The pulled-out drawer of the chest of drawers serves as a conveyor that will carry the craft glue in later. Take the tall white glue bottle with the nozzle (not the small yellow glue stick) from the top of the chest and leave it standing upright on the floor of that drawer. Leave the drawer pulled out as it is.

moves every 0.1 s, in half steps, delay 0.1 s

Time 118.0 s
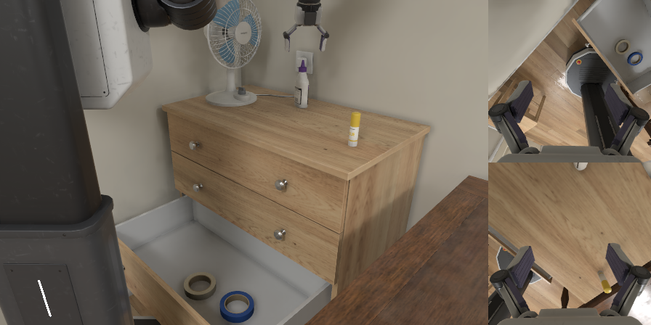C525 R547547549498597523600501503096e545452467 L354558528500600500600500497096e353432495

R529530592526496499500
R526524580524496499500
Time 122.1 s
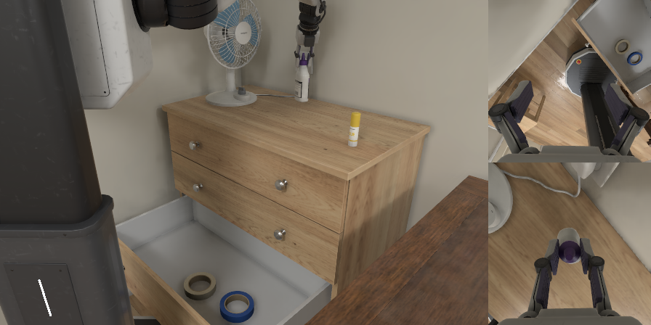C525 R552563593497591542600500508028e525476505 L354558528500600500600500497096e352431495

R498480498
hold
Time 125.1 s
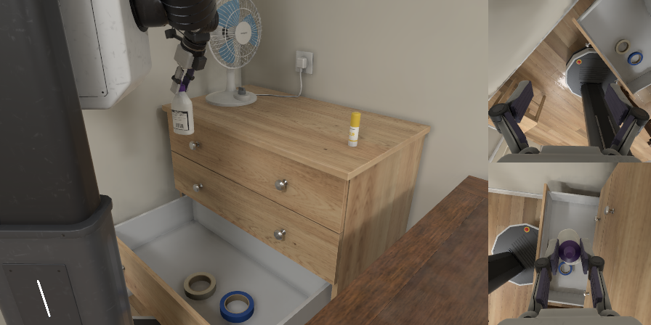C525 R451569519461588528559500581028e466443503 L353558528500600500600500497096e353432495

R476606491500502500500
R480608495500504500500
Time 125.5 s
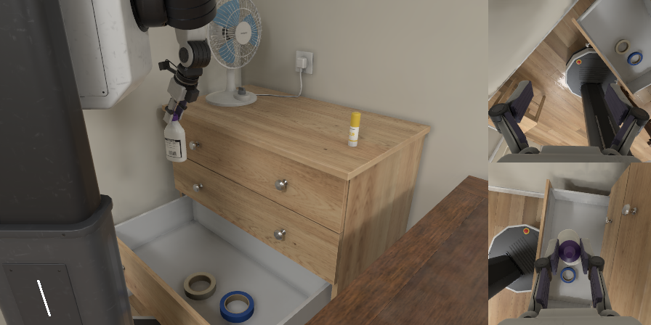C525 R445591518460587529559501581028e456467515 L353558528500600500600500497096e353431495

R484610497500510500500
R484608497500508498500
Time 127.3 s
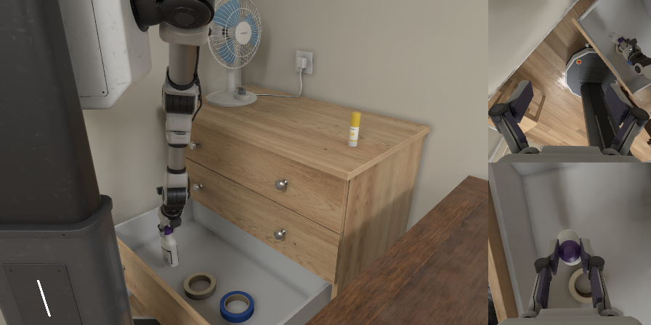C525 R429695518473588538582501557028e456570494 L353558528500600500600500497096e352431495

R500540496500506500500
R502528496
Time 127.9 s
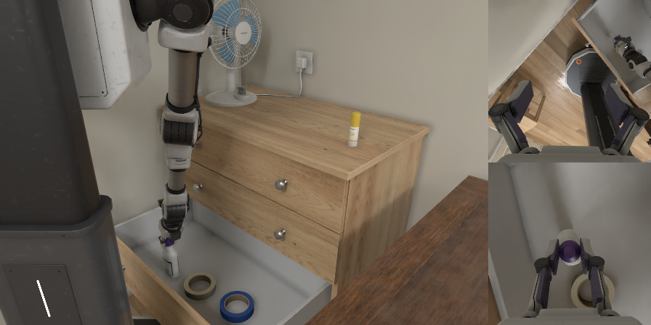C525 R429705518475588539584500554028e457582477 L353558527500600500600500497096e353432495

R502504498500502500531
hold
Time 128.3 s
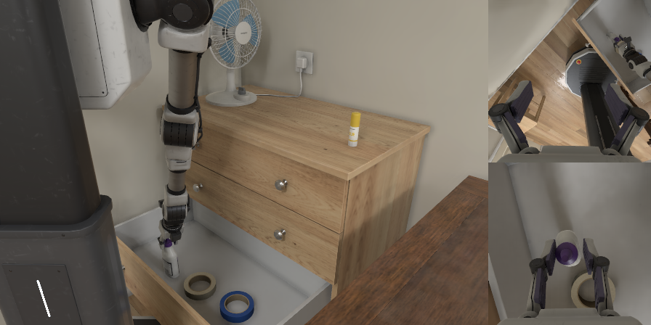C525 R429706518475588539585501553049e457583476 L353558528500600500600500497096e353432495

R502494496500500498505
R502482492500500500500
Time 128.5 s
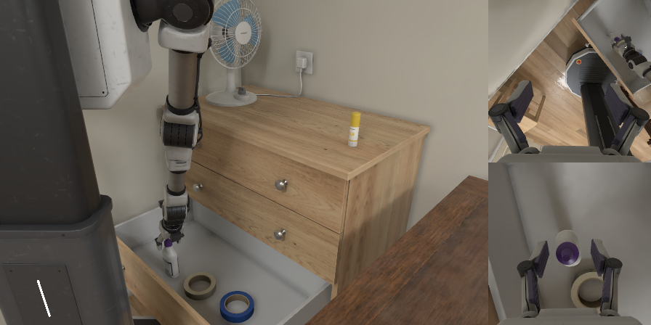C525 R430706518475588539585500553059e457583476 L353558528500600500600500497096e353432495

R507466484500500500511
R515442477
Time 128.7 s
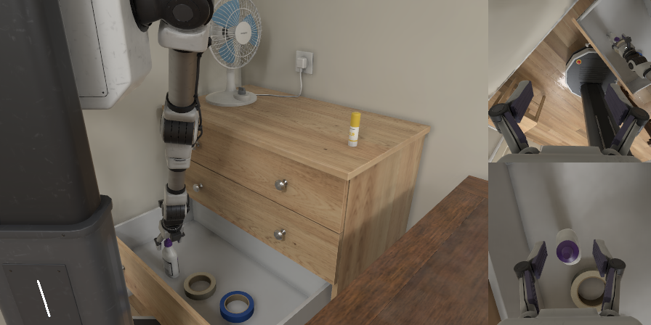C525 R430705517475588539585500553065e457581480 L353558528500600500600500497096e353432495

R520424469500500500511
R524412463
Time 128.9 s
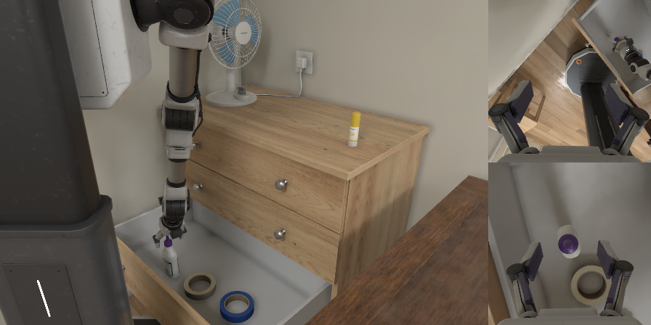C525 R431699515476588540585500553076e457573490 L353558528500600500600500497096e353432495

R524408459498498500508
R524414461
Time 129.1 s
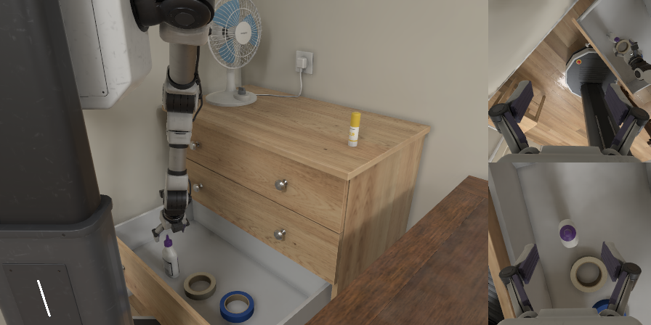C525 R434690511476588540585499553085e456564499 L353558528500600500600500497096e353432495

R520428465500500502504
R515446473
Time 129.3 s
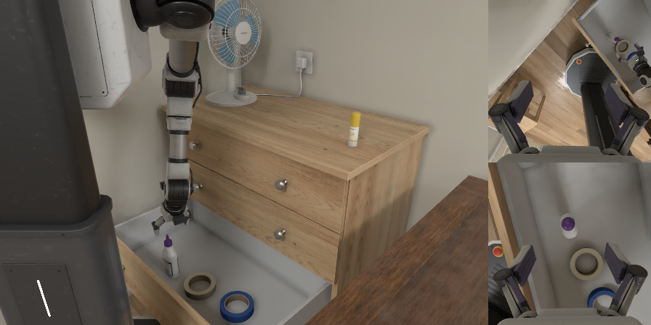C525 R436680507476589539584500554092e455556505 L353558528500600500600500497096e353432495

R511464483
R505482490500500500500
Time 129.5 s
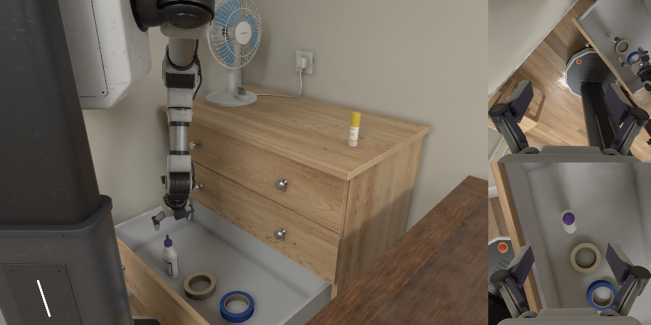C525 R438674504475588539585500553096e455552508 L353558528500600500600500497096e353432495

hold
R500498498
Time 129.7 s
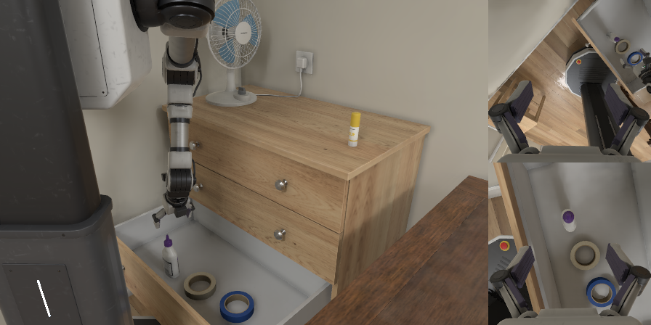C525 R439672503475588539585500553096e455551509 L353558528500600500600500497096e353432495

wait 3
R502500500
R504502500
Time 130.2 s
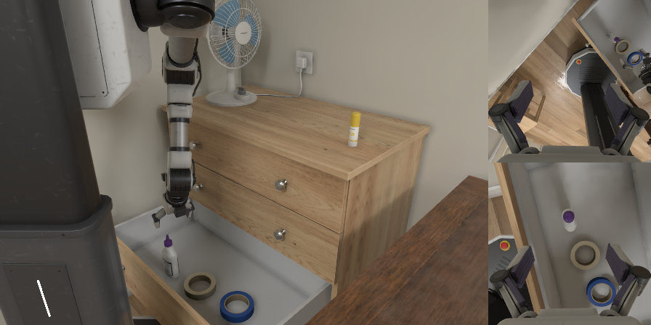C525 R439672503475589539585500553096e455551509 L353558528500600500600500497096e353432495

hold
hold
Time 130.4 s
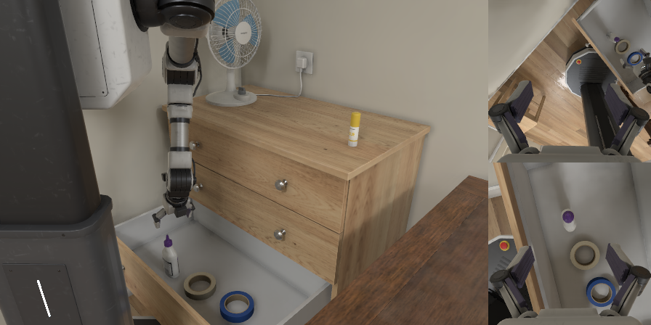C525 R439672503475589539585500553096e455551509 L353558528500600500600500497096e353432495

R500498500
hold
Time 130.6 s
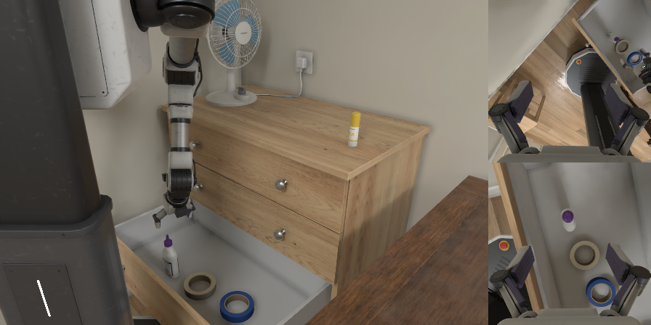C525 R439672503475589539585500553096e456551509 L353558528500600500600500497096e353432495

hold
hold
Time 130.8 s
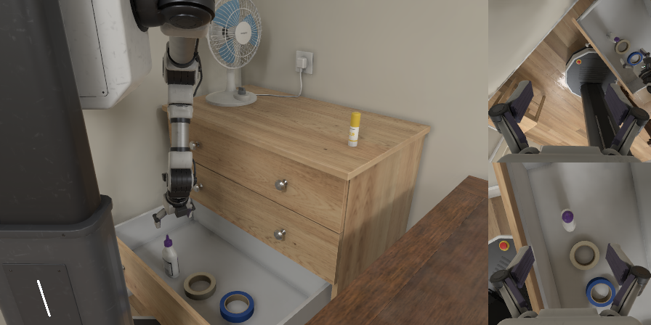C525 R439672504475589539585500553096e455551509 L353558528500600500600500497096e353432495

hold
hold
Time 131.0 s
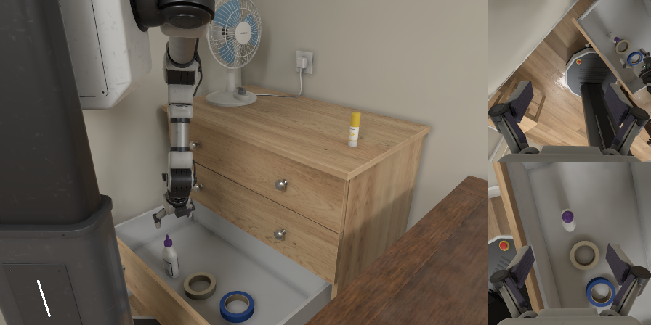C525 R439672504475589539585500553096e455551509 L353558528500600500600500497096e353432495

hold
hold
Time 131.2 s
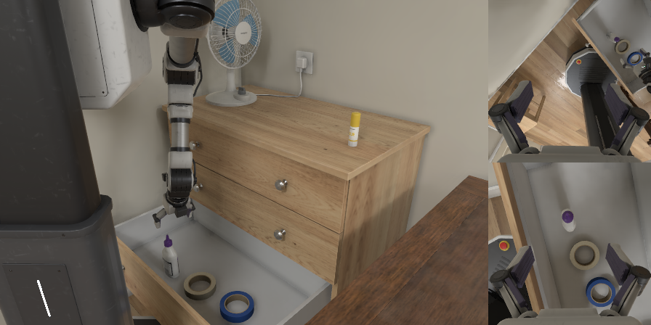C525 R439672504475589539585500553096e455551509 L353558528500600500600500497096e353432495

done
